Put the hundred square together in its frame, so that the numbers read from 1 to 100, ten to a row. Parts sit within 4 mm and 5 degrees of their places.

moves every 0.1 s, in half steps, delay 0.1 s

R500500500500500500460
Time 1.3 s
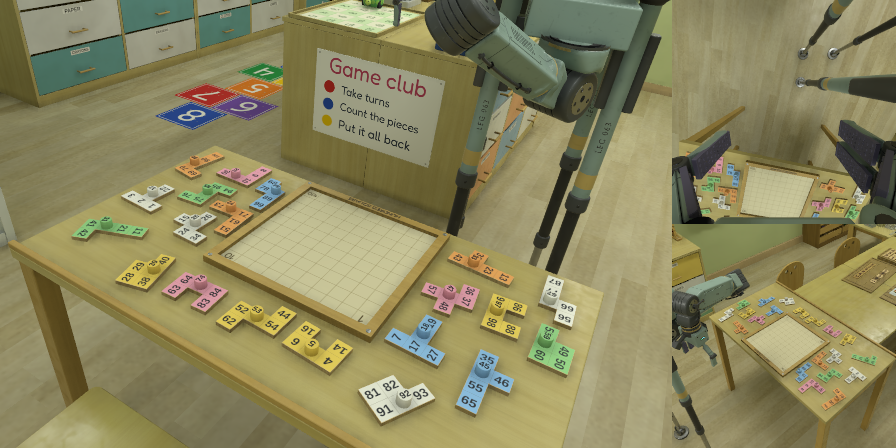C535 R557581561500600500595500469120e556554478

R495504494500496500460
R487508488500488500460
R471518472500472500500
R453530456500456500500
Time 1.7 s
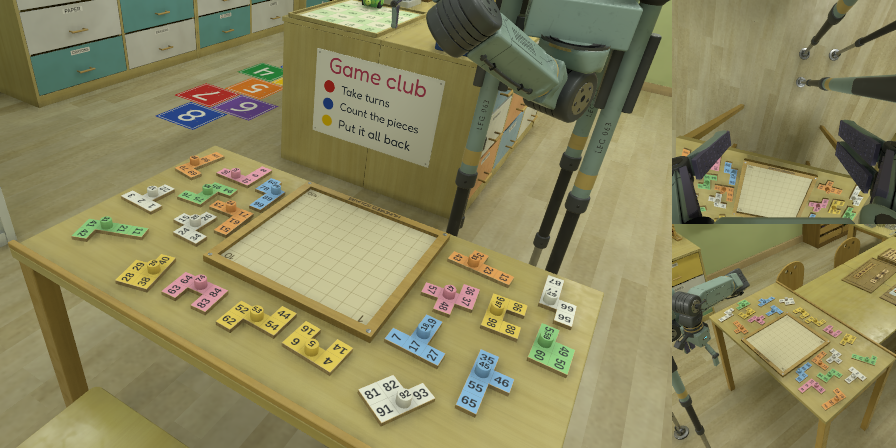C535 R555582559500600500597500475120e557555476

R439540444500444500500
R434544436500436500460
R429546431499432502460
R427548430499430502460
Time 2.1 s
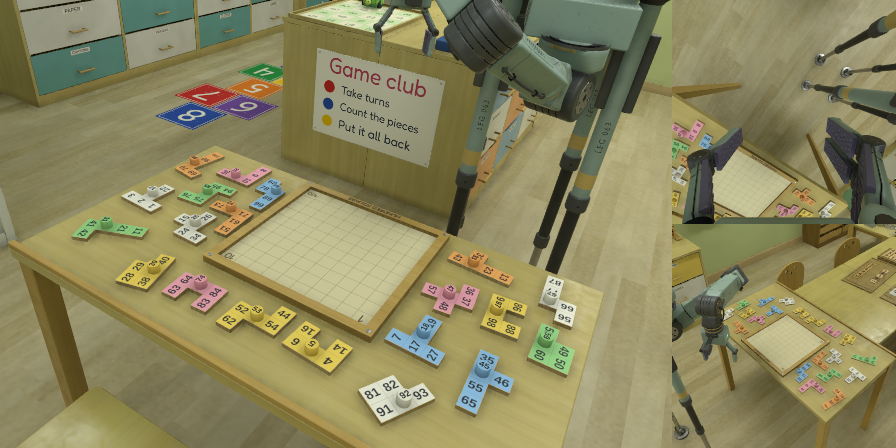C535 R541591546500600500598500522090e565558463

R426548432499430502460e530516461
R426548432500430500460
R428546433500432500468
R427546430499432502500
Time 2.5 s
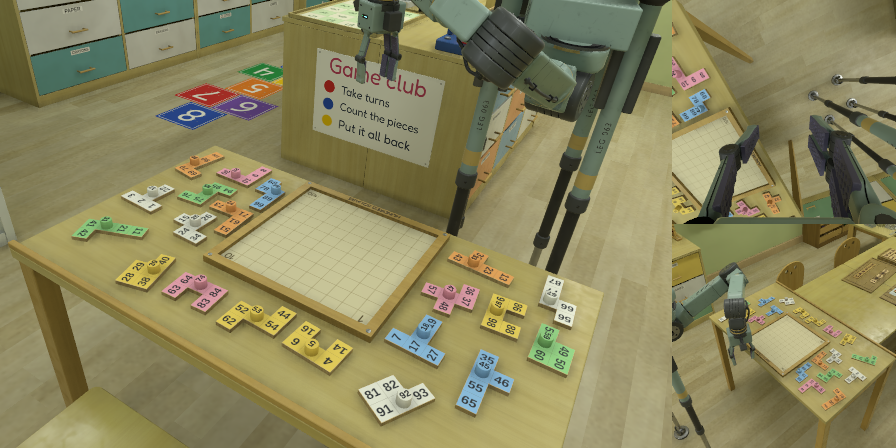C535 R527600534501600500579499561058e569560458

R427546430499430502500
R426546432499432502500
R428546434498432501500
R426548432498432501500
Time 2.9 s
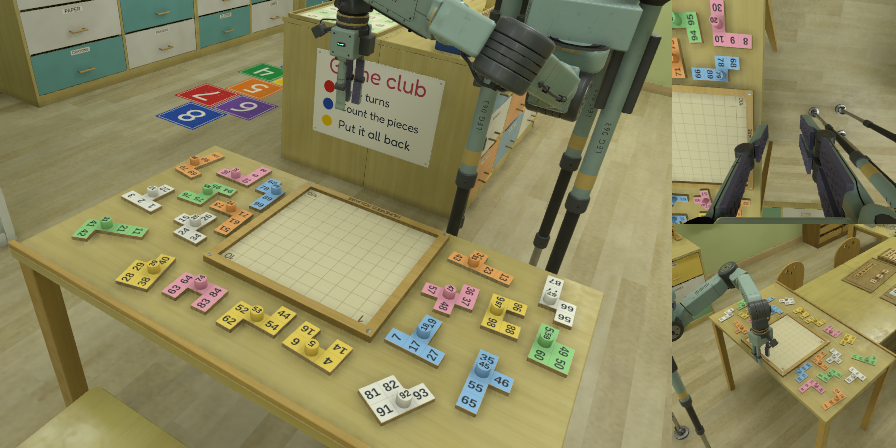C535 R512610520501600500541499591040e573562454

R432544436499436502500
R439540444499442502500
R455528461499456502500
R471518477499474502500
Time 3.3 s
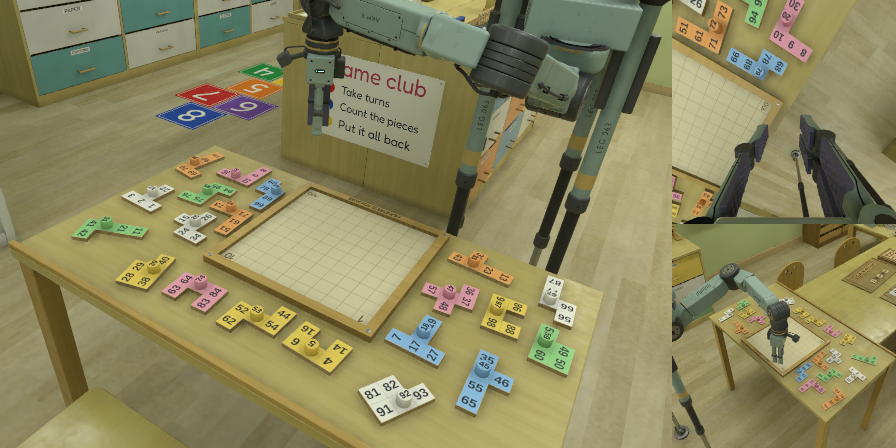C535 R499619507501600500497500600040e571564454

R483508487499486502500
hold
hold
hold
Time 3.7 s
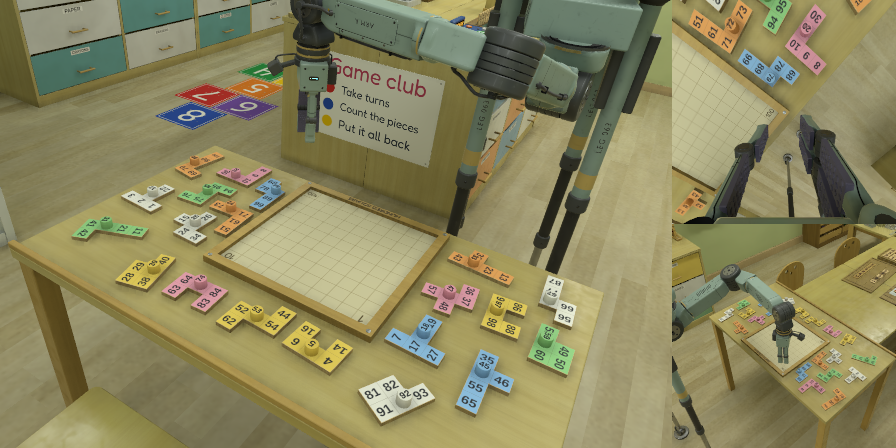C535 R496620504500600500488500599040e571565454

hold
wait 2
R493506494500492500500
R483512487500482500500
R464522473500468500500
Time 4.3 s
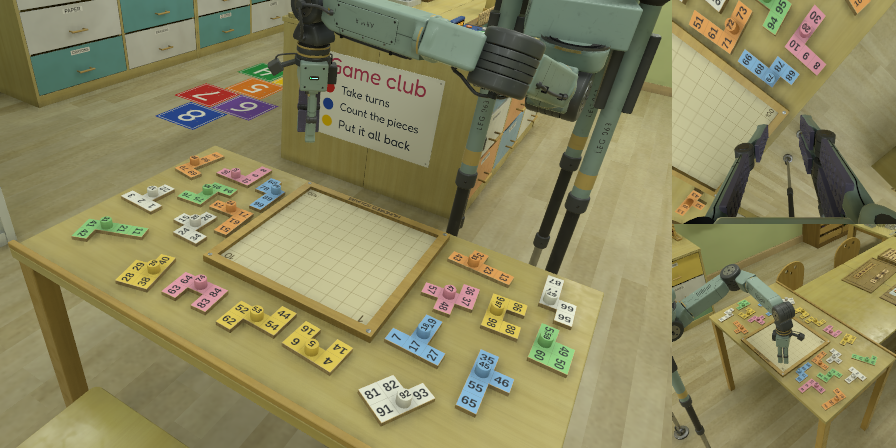C535 R495620504500600500487500599040e570565454

R449530460500454500500
R440536451500442500500
R435540447500434500500
R433542446500434500500
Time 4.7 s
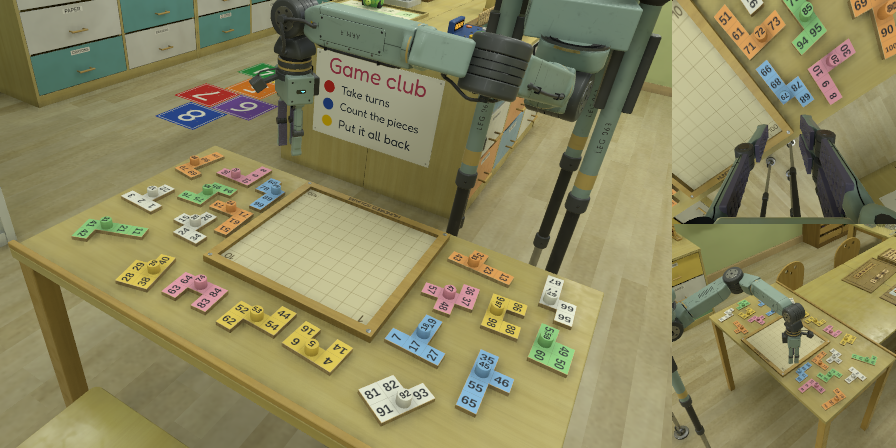C535 R486626497500600500457500590040e566568456

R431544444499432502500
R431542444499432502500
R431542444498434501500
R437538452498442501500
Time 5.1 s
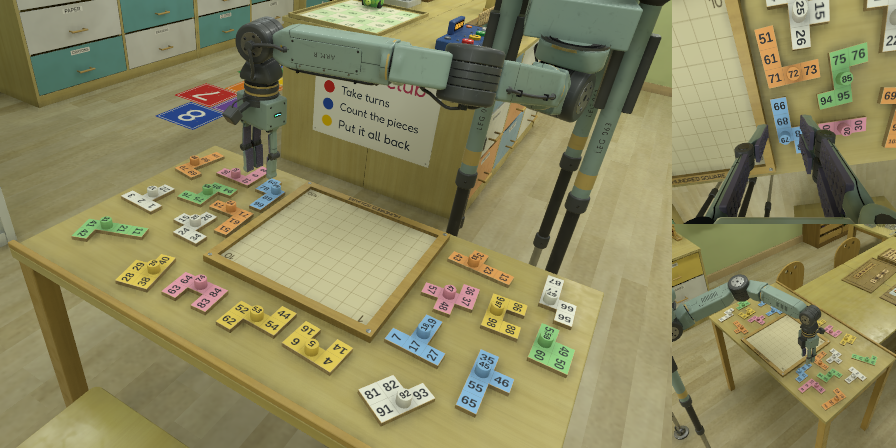C535 R472635485501600501420500560040e559573462

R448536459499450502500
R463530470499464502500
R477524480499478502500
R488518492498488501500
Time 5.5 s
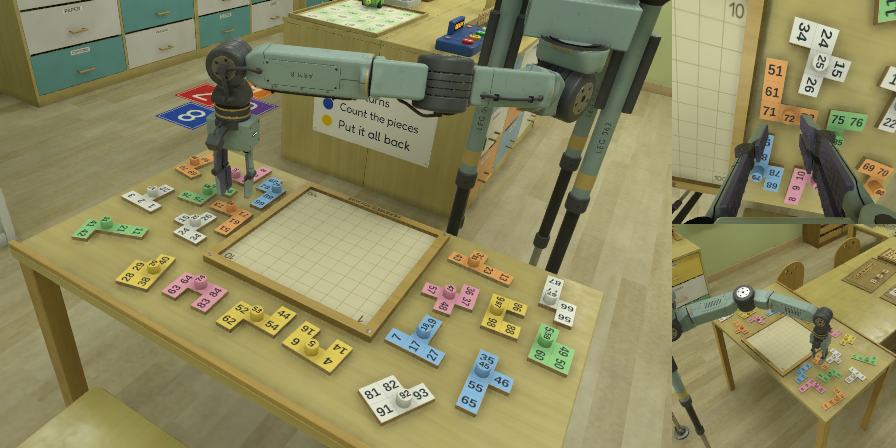C535 R461642477501600501404501529040e551580470

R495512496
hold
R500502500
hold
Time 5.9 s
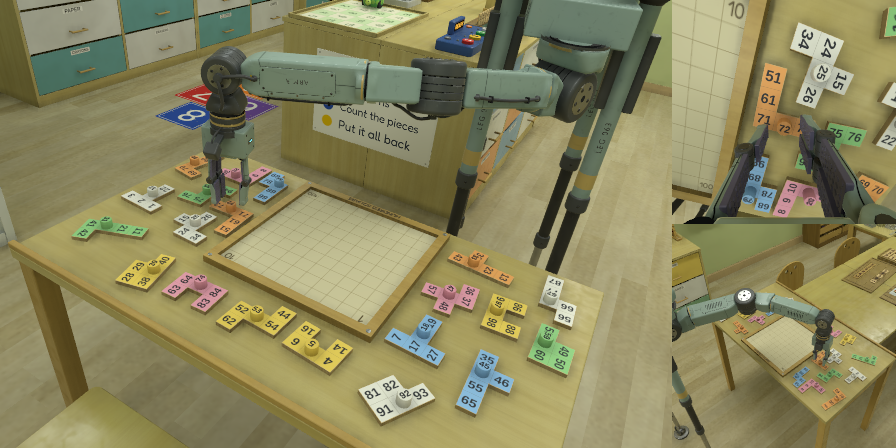C535 R459645476500600500403500524040e550582471

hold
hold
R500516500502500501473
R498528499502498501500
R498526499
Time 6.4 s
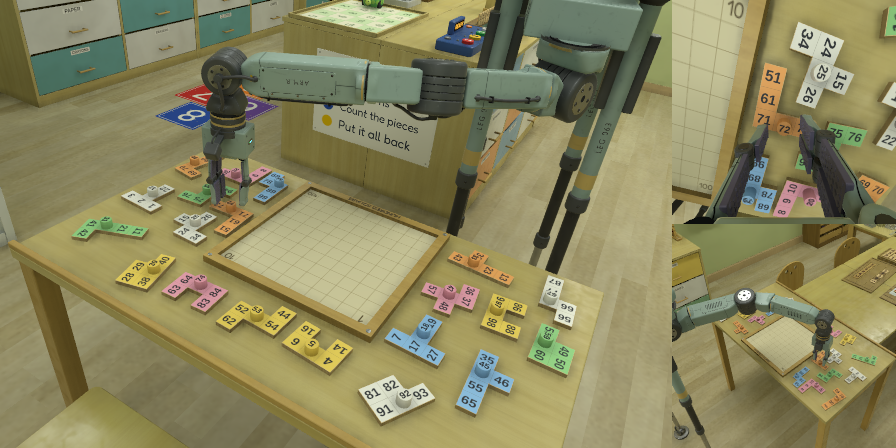C535 R460646476500600500403500524039e550582471

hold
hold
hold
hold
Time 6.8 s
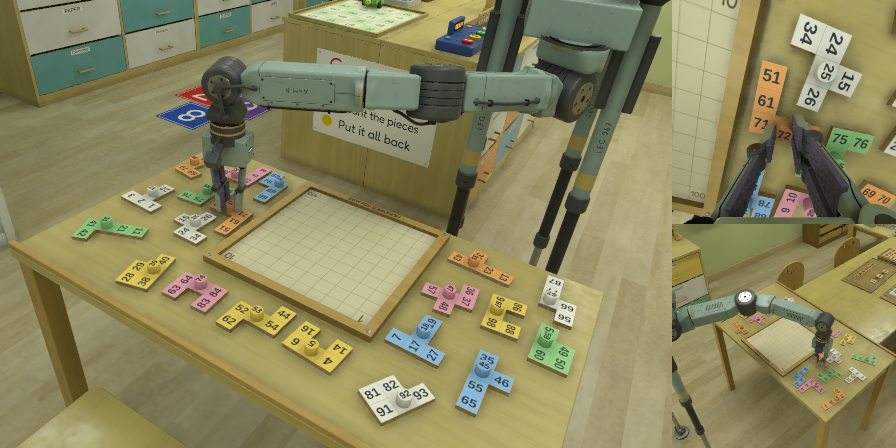C535 R459649476500600500403500523019e549584471

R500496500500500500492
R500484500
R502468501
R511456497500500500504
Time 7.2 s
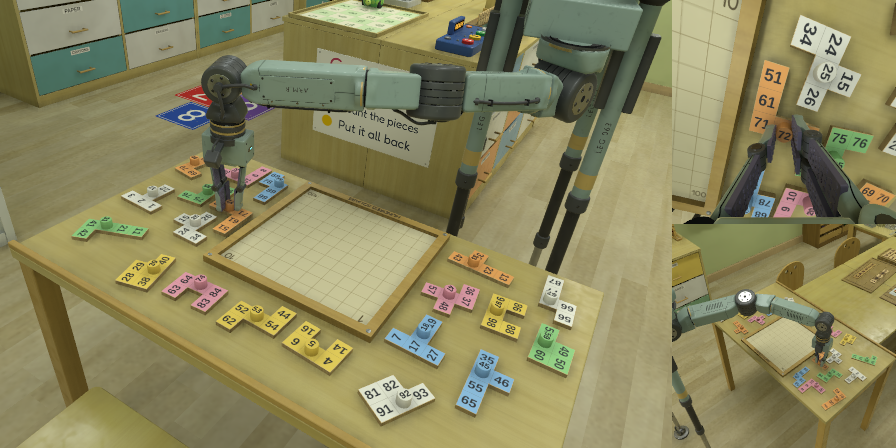C535 R459648476500600500403500523018e550583471

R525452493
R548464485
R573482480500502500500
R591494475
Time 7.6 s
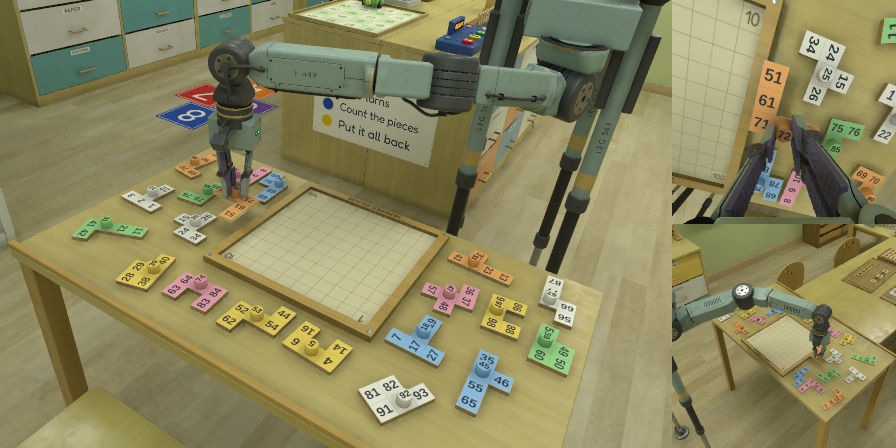C535 R466639474499600500403499523019e559576461

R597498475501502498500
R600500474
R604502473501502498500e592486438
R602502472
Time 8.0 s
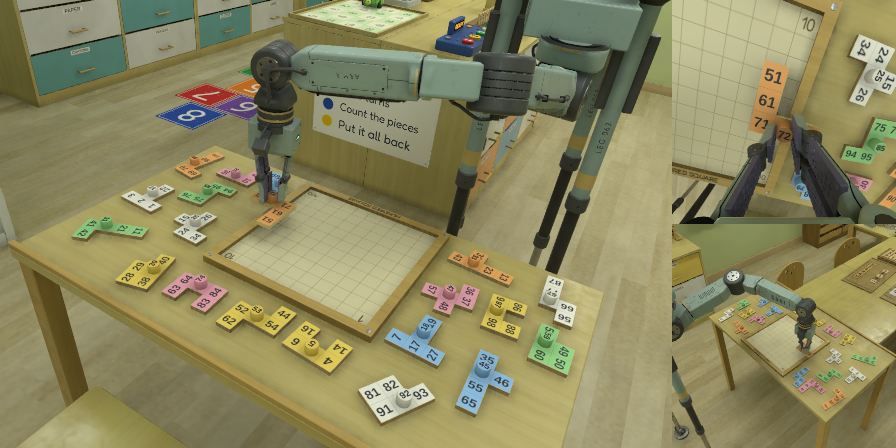C535 R484639469499600499403499524019e572572450

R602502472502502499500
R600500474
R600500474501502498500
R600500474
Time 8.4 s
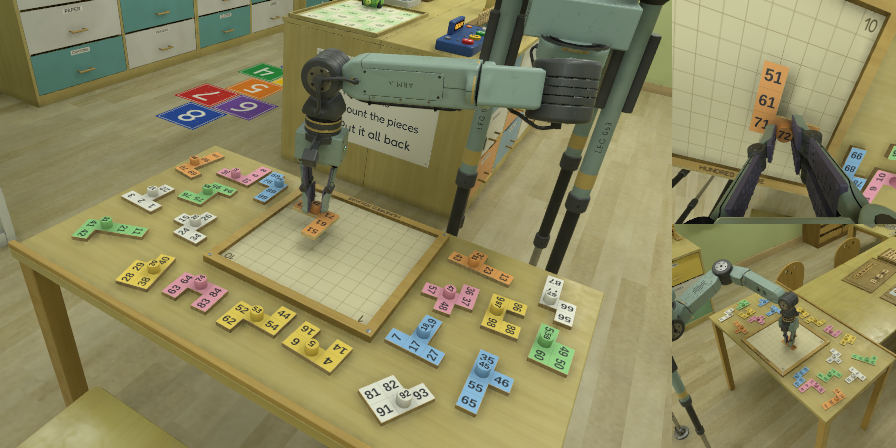C535 R505639463499600500403499525019e592569440

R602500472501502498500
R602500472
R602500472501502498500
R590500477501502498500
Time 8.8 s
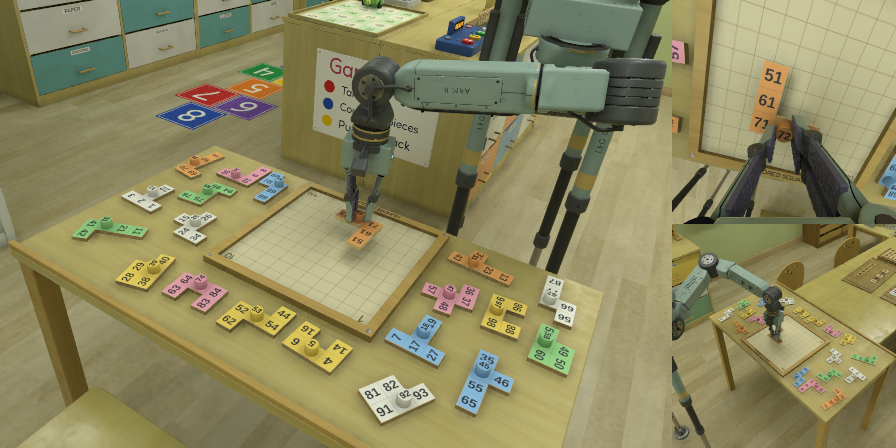C535 R525639458499600500404499527019e612566435

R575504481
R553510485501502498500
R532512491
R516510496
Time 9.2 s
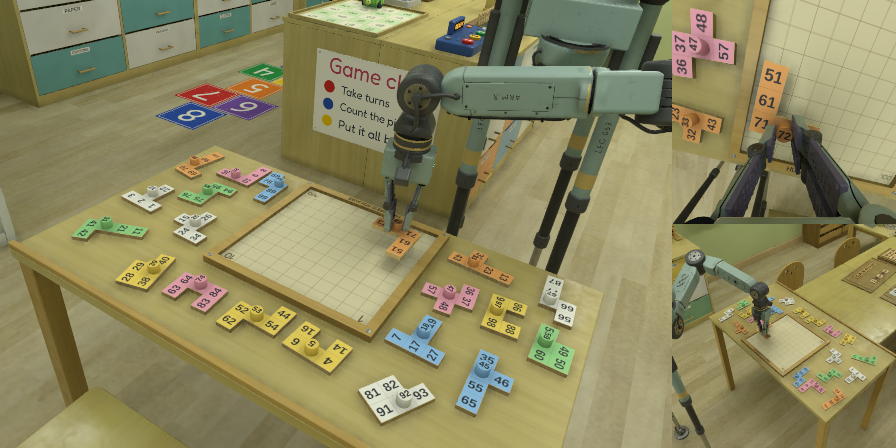C535 R541639453500600500404500528019e628565435

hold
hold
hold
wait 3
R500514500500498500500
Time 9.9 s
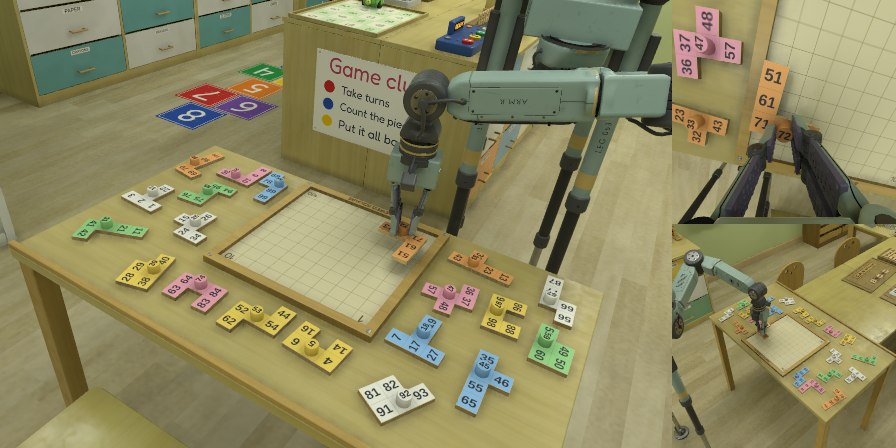C535 R543641453500600500404500528019e630565434

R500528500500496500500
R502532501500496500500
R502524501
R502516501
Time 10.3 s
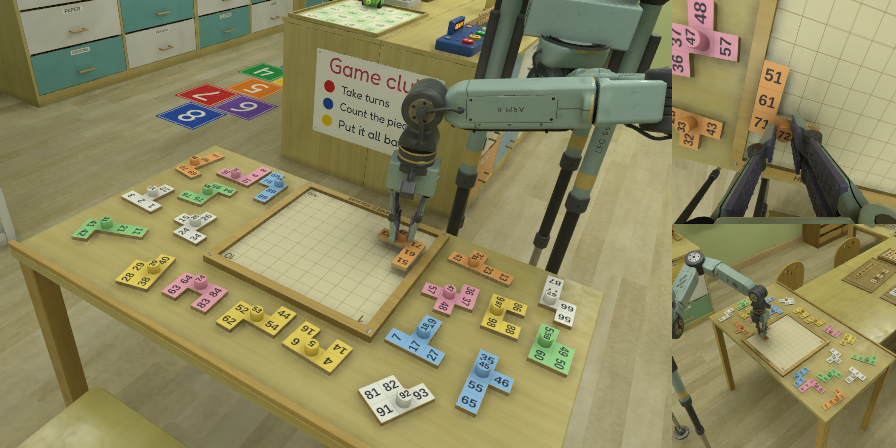C535 R543646453500600500403500526019e629567434

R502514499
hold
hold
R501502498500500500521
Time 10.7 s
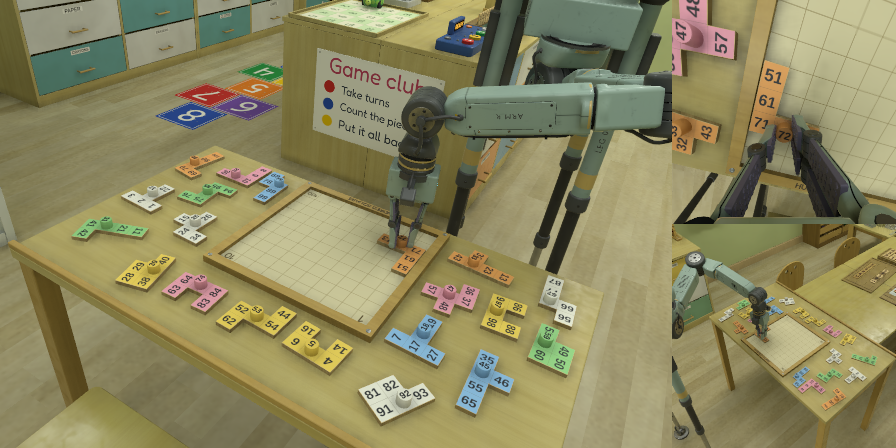C535 R543648453500600500403500526019e630568434

hold
hold
hold
hold
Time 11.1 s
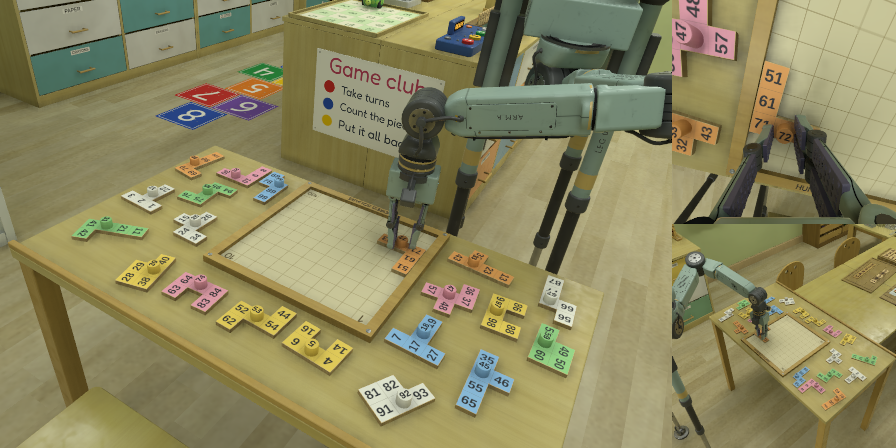C535 R543648453500600500403500526030e630568433

hold
R500498500
R500488500
R502476501
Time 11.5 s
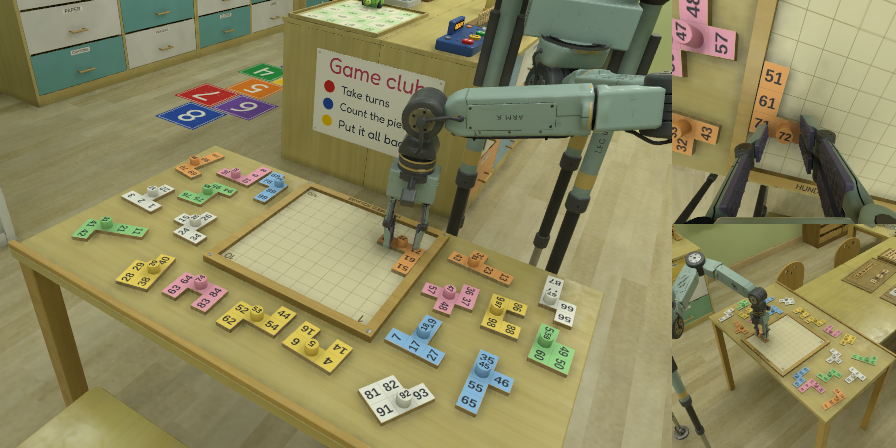C535 R543648453500600500403500526040e630568433

R509470492e516496503
R516474480500502500500e526498504
R532484462500506500500
R548494445500508500500
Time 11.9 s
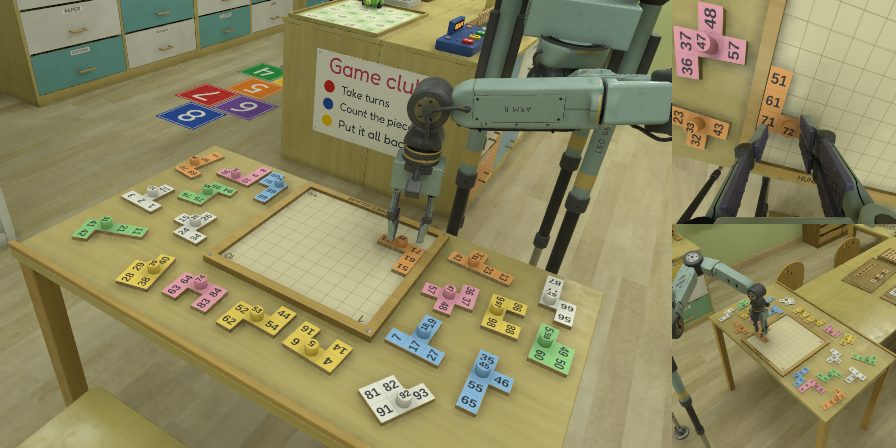C535 R546642450500600500404500527040e635567435

R560500432500510500500
R566502426500510500500
R569500423500510500500
R567500424500510500500
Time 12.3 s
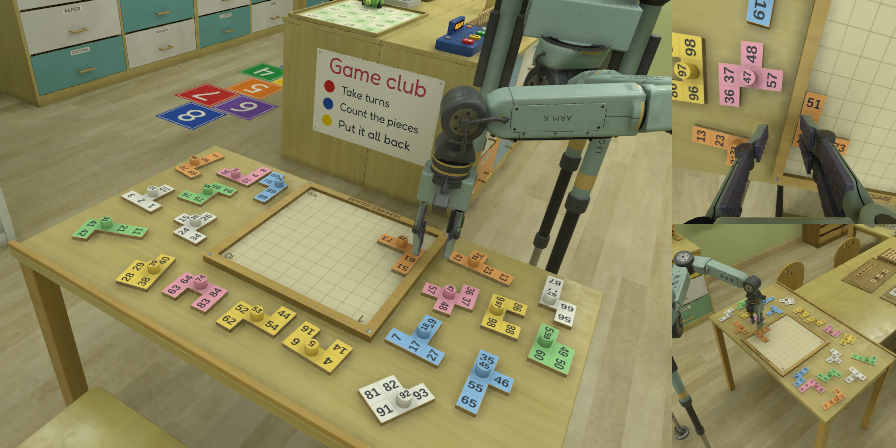C535 R556642438500600500406500533040e646568436

R567500424501512498500
R567502424501510498500
R561502430500510500500
R551502442498508499500
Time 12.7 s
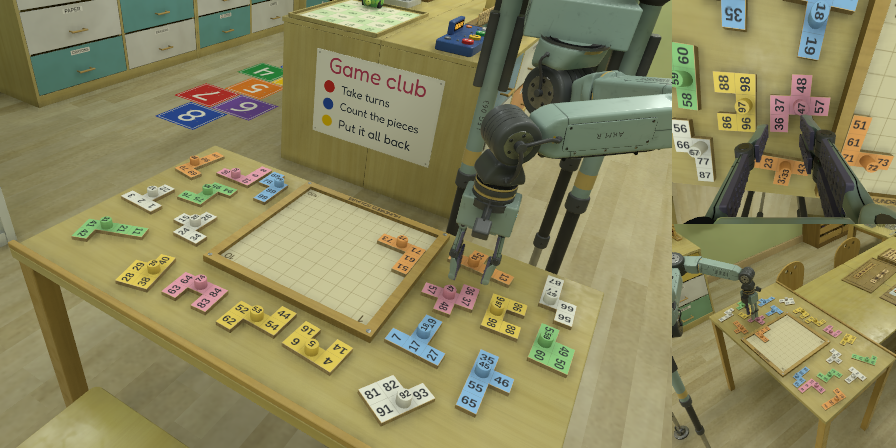C535 R570642422500600501408500540040e658571439

R535506460498506499500
R522512475
R509512490
R503510497
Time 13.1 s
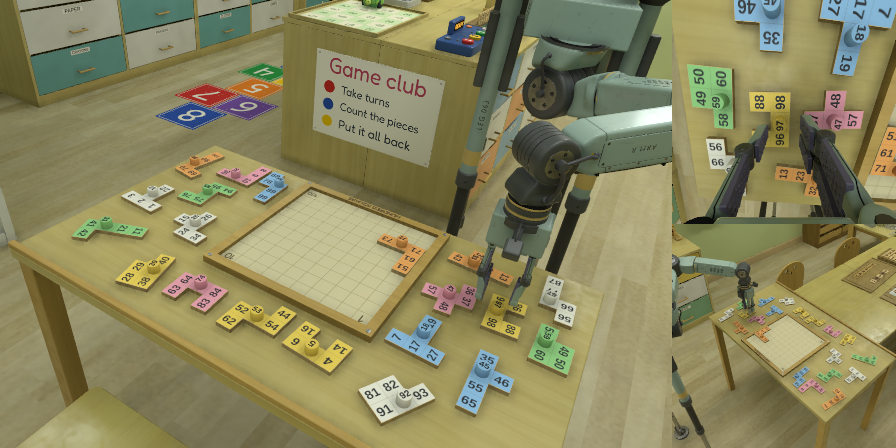C535 R578644412500600500410500544040e664573441

R500506500
hold
hold
hold
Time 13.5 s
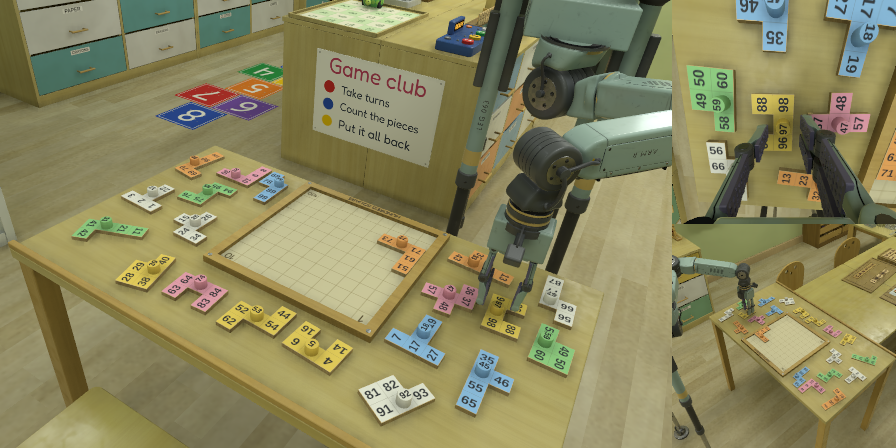C535 R578645412500600500410500544040e664574441

hold
R500516500500502500473
R501530498500504500500
R500528500
R500510500
hold
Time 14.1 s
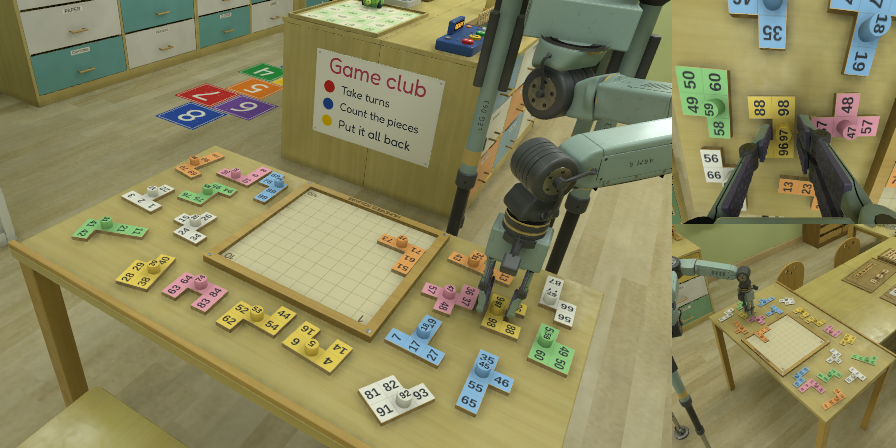C535 R578649412500600500411500546029e663576440

hold
hold
R500496500500500500492
R500484500
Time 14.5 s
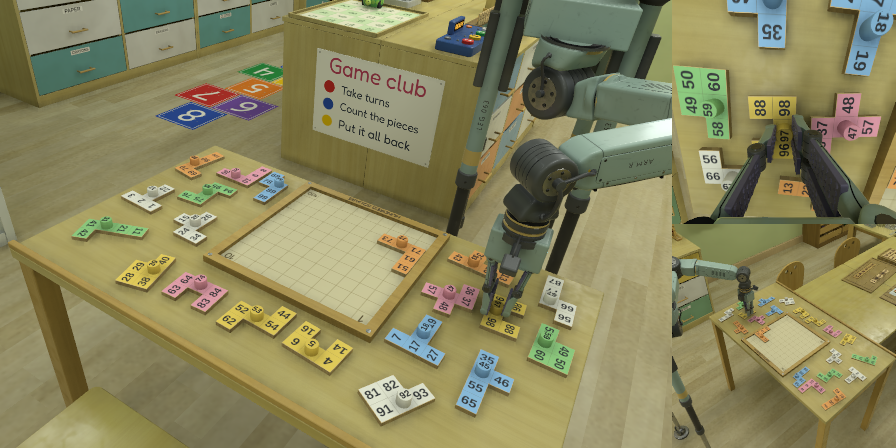C535 R578649412500600500411500545019e663576440

R499470502
R493456510500506500500
R481452521500514500500
R463464541500528500500
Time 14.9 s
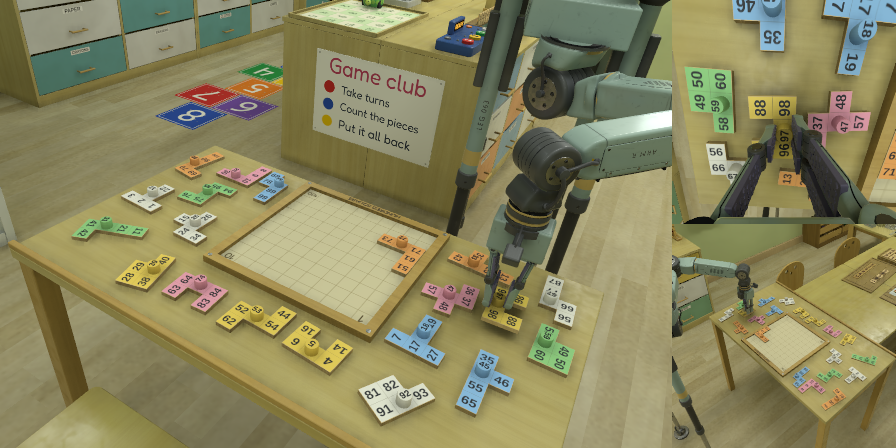C535 R578642413500600500412500548019e663572441

R446480561500540500500
R435494577501550498500
R428498585500556500500
R428500585502556501500e439510475
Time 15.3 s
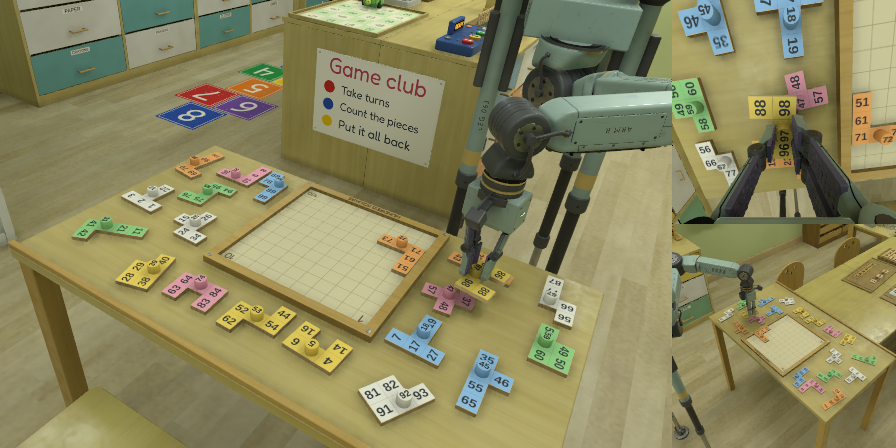C535 R566638426501600499430501572019e654570438

R428500587502558501500e432512475
R428500585502556501500
R425500588500558500500
R426500586500558500500
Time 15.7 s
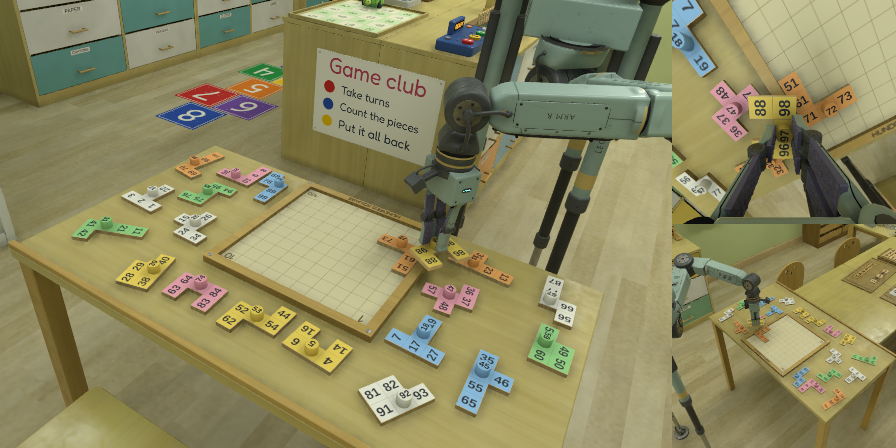C535 R554639442500600500460500591019e643572434

R425500588502558501500
R427500584501556502500
R426500586501556502500
R429500583500556500500
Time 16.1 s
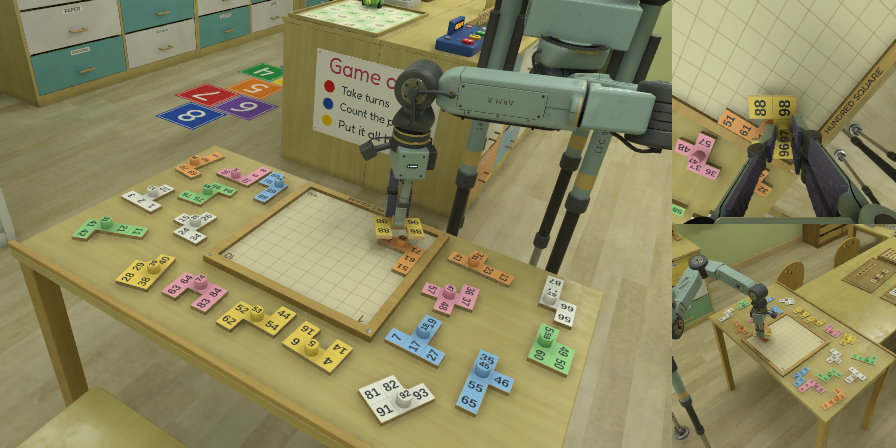C535 R538638460500600500500500600019e624572432

R429500583500554500500
R436502575502548501500
R445504565501542502500
R461508547501530502500
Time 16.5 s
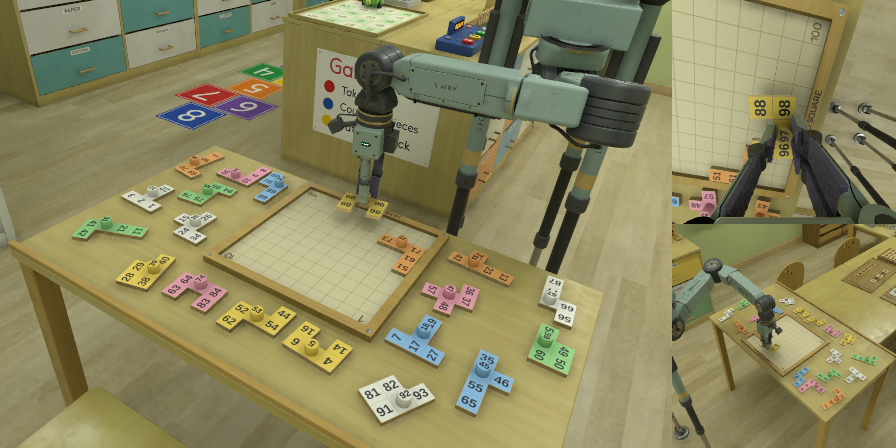C535 R524639477501600500537500593019e603574435

R477510529499518502500
R490508514500510500500
R497504503
hold
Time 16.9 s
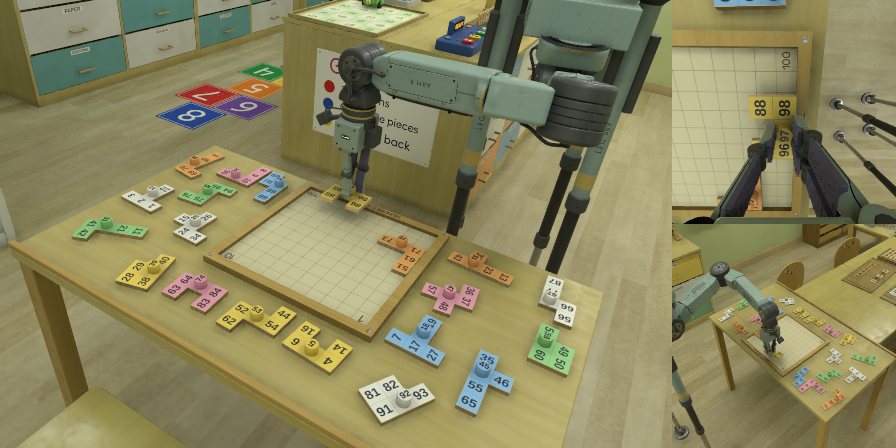C535 R518640484500600500552500585019e595575437

hold
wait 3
R500514500
R500528500500498500500
R500532500
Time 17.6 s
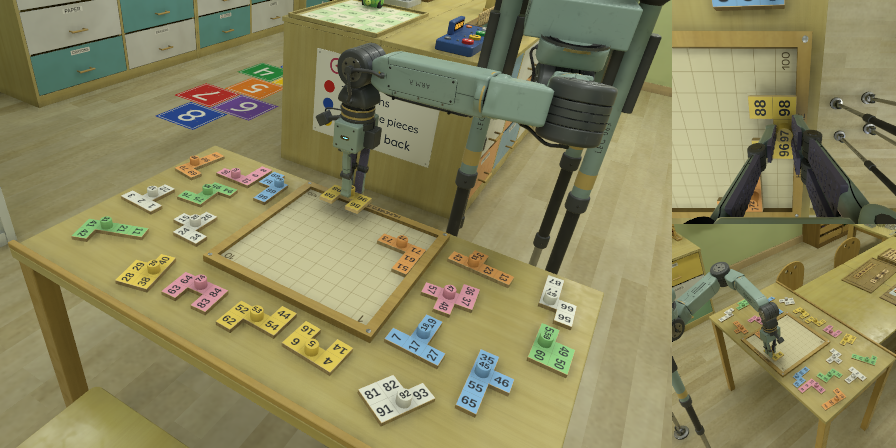C535 R518641484500600500552500585019e595576437

R500522500
R502516501
R503514503
hold
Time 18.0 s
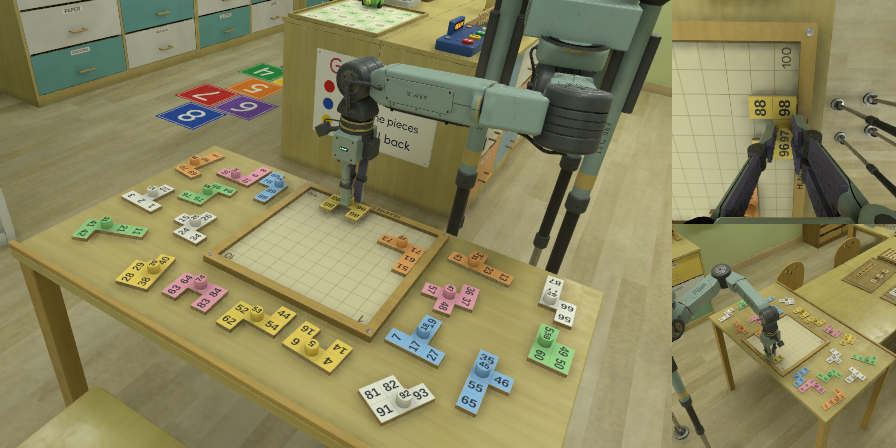C535 R519647484500600500551500586019e594578436

hold
hold
R500500500500500500521
hold
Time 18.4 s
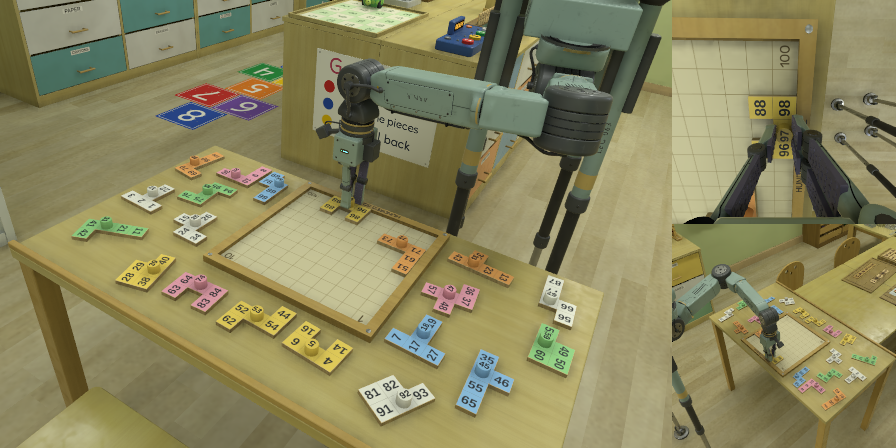C535 R519648485500600500551500586019e595579436

hold
hold
hold
hold
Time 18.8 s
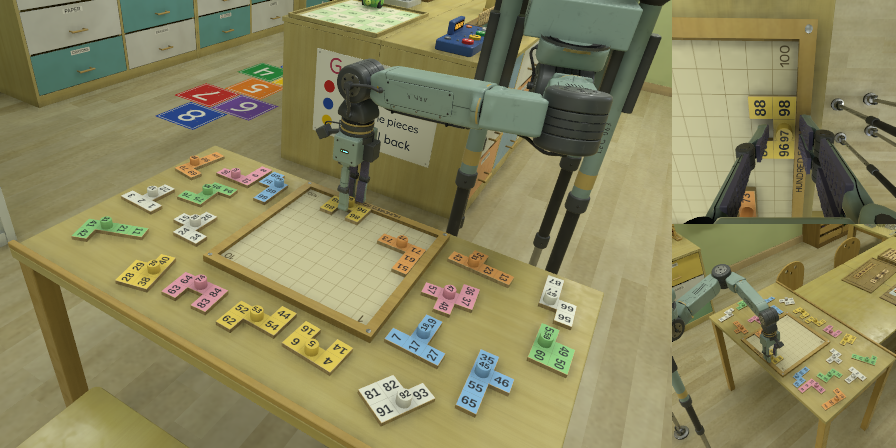C535 R519648485500600500551500586040e595579436

hold
R500488500
R498476499
R489470503500494500500
R476474510500486500500
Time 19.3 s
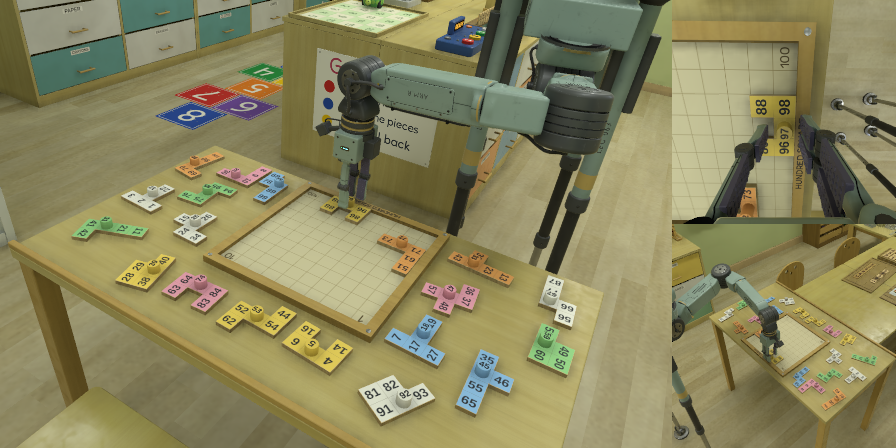C535 R519645485500600500551500586040e595577436

R454484522500472500500
R436496533500460500500
R421500539500450500500
R413500541500446500500
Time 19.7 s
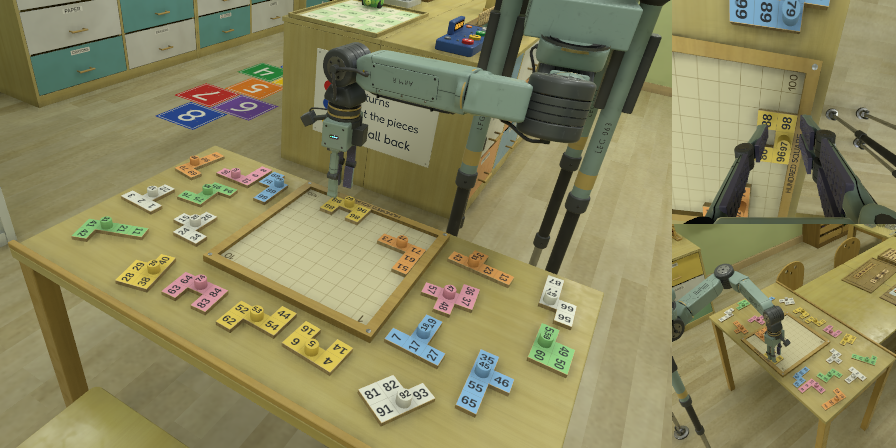C535 R510642489500600500535500594040e586575440

R408500541499444502500
R412500542499446502500
R420500538499450502500
R432502532499458502500
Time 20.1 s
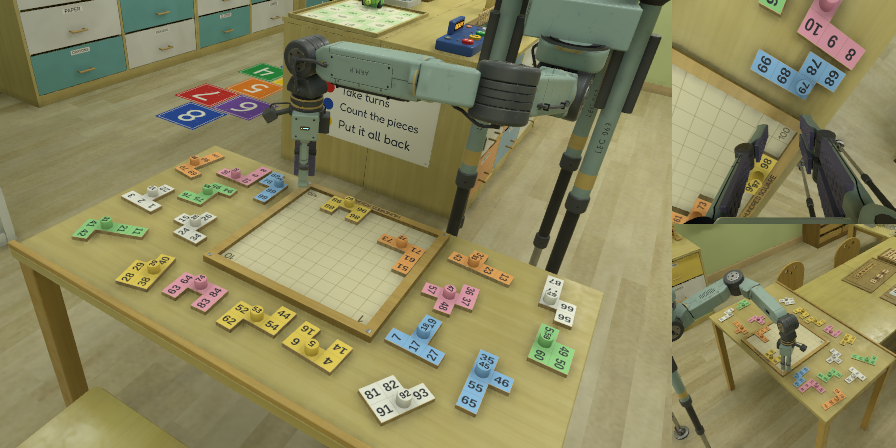C535 R492642498501600500496500600040e569575451

R451508523499470502500
R471512514499482502500
R486514504499492502500
R496510501
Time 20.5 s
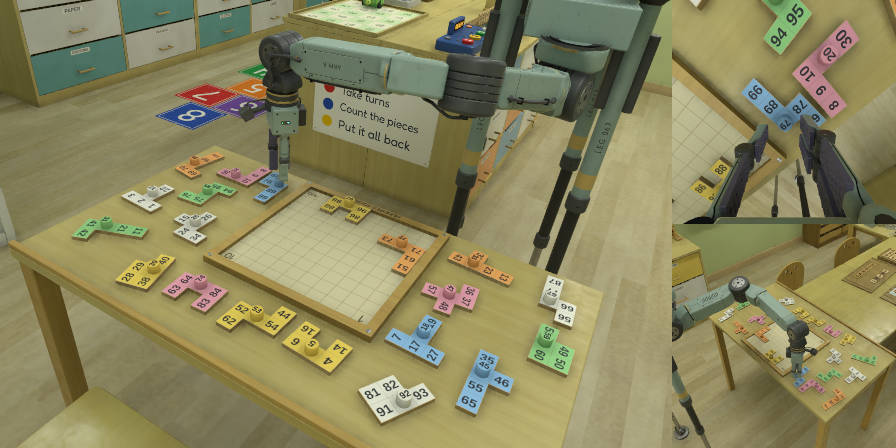C535 R482643503500600500474500596040e560576459

R500506500
hold
hold
hold
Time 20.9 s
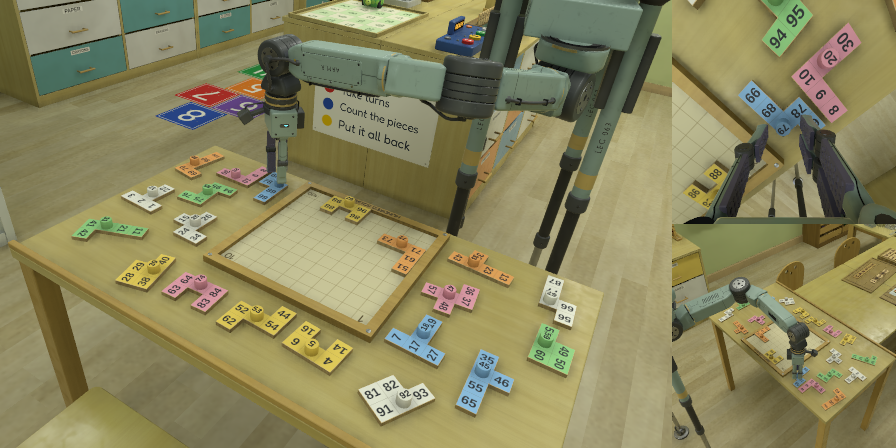C535 R481645503500600500473500596040e560577459

hold
R500516500500500500473
R501532498
R501528498
hold
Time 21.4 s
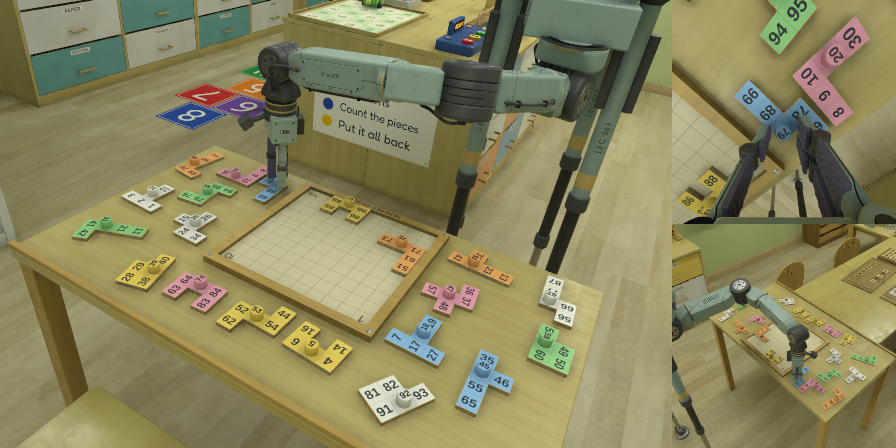C535 R481649503500600500473500596029e560578459

hold
hold
hold
R500496500500500500493
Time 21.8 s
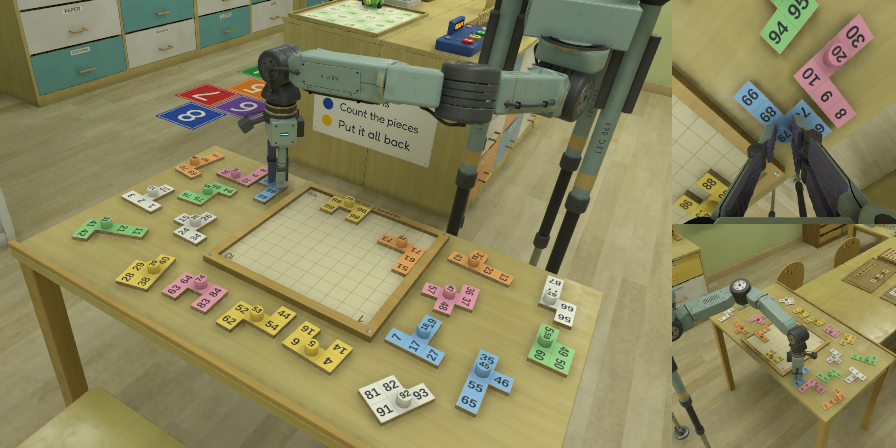C535 R481649503500600500473500596019e560579459

R500484500
R500468500500502500500
R501456498500508500500
R504452495500518500500
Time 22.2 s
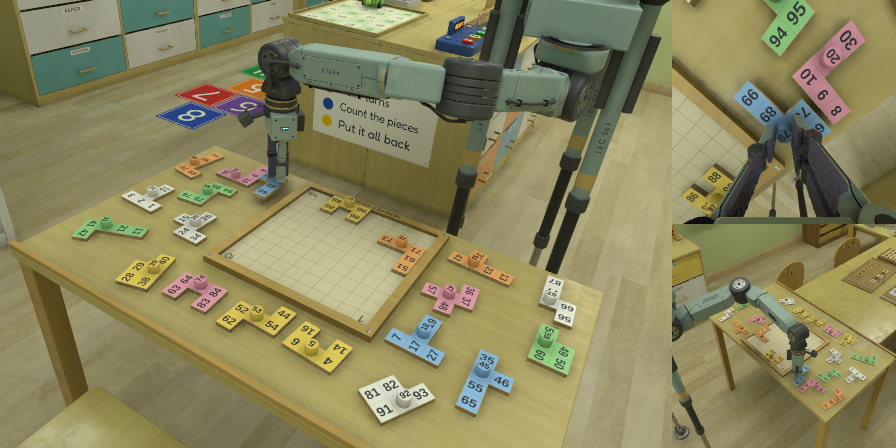C535 R481643503500600500475500597018e560576459

R507466492500536500500
R510480488500552500500
R513494485501564498500
R514498481501570498500
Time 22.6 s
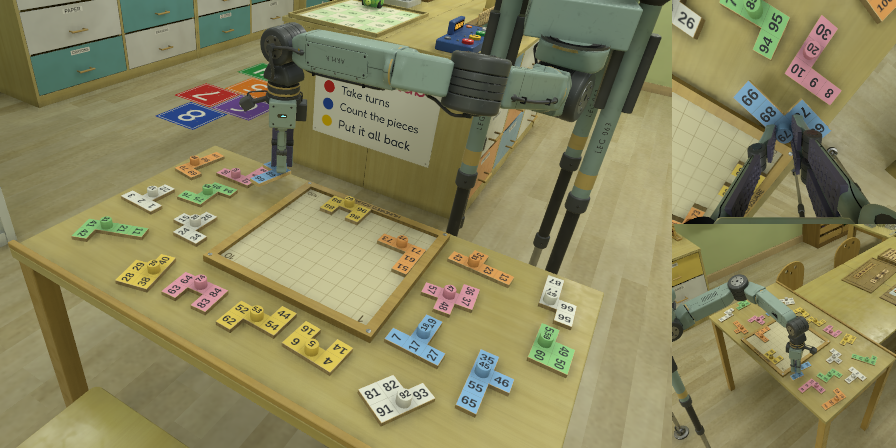C535 R483638501500600500502500600018e562575458

R514500481500574500500
R514500481500574500500
R514500481500572500500
R512502481500572500500
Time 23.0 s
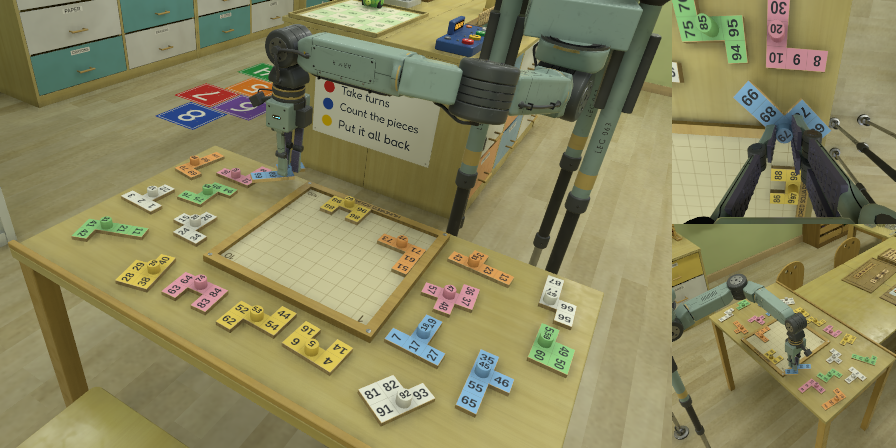C535 R486638497500600500552500585018e565576455

R512500481500574500500
R513500483500574500500
R513500483500574500500
R514500481500574500500
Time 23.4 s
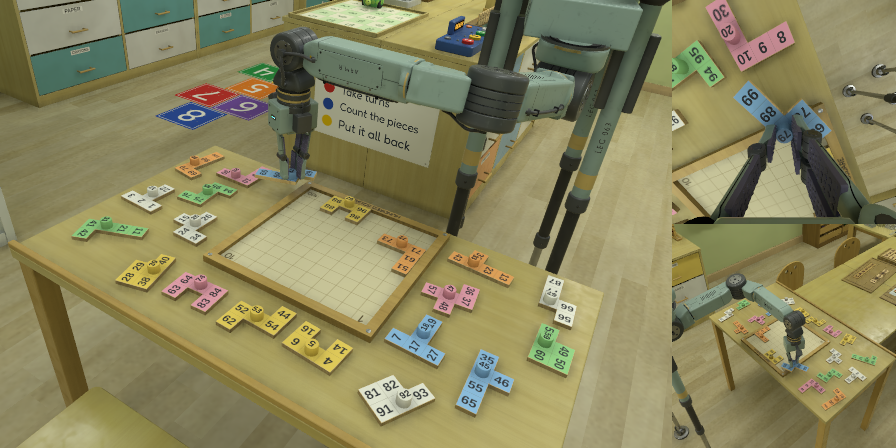C535 R488639493500600500591500542018e569579451

R514500481500572500500
R514500481500572500500
R514500481500574500500
R514500481500574500500
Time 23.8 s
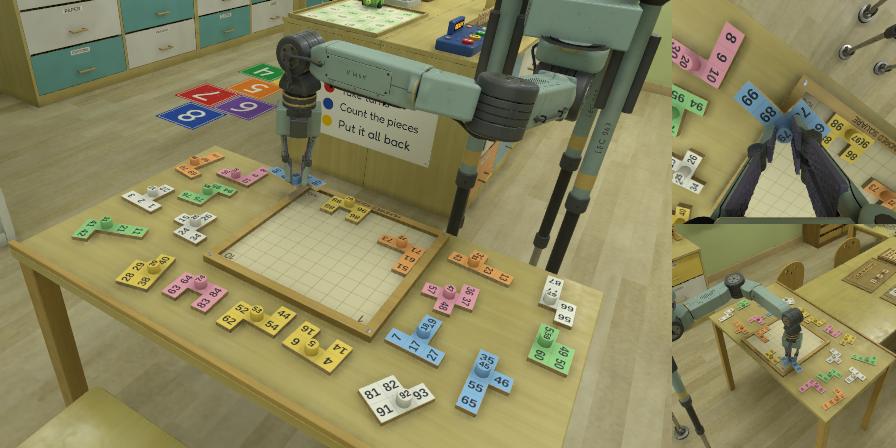C535 R491639489500600500600500498018e571580448

R514500481500574500500
R513500483501574498500
R512500483501574498500
R512500481500572500500
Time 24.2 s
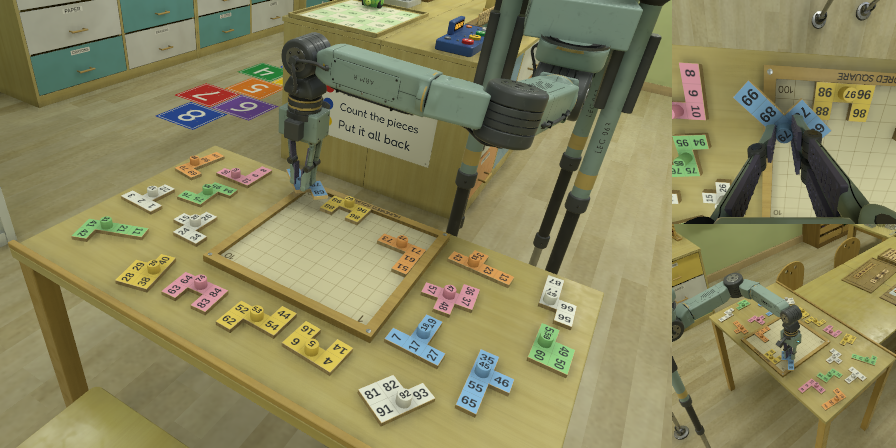C535 R494639485500600500585500448018e575582446

R514500481500574500500
R514500481500574500500
R513502483500566500500
R510504486500554500500
